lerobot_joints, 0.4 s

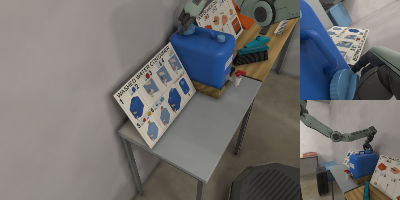R joints 13 49 55 45 -101 -119, 773 -9 299, 41 13 -90, -30 95 0, 64, tips 20 -1 149, 20 113 150, 8 52 89, -13 49 80. Torso joints 717. Camera -21 787 935, 59 -38 -71, -62 -77 -10
{"j1.pos": 12.9, "j2.pos": 48.6, "j3.pos": 55.0, "j4.pos": 44.7, "j5.pos": -100.6, "j6.pos": -119.4, "grip.pos": 56, "thumb_x.pos": 19.5, "thumb_y.pos": -0.9, "thumb_z.pos": 148.6, "index_x.pos": 19.6, "index_y.pos": 112.7, "index_z.pos": 150.0, "middle_x.pos": 8.2, "middle_y.pos": 52.0, "middle_z.pos": 89.2, "ring_x.pos": -13.2, "ring_y.pos": 48.5, "ring_z.pos": 79.9, "t1.pos": 716.7}

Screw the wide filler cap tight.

{"j1.pos": 12.7, "j2.pos": 57.7, "j3.pos": 36.8, "j4.pos": 43.5, "j5.pos": -103.6, "j6.pos": -135.4, "grip.pos": 48, "thumb_x.pos": 19.5, "thumb_y.pos": 5.1, "thumb_z.pos": 148.6, "index_x.pos": 19.6, "index_y.pos": 107.7, "index_z.pos": 150.0, "middle_x.pos": 8.2, "middle_y.pos": 52.1, "middle_z.pos": 89.1, "ring_x.pos": -13.2, "ring_y.pos": 48.0, "ring_z.pos": 79.3, "t1.pos": 716.7}
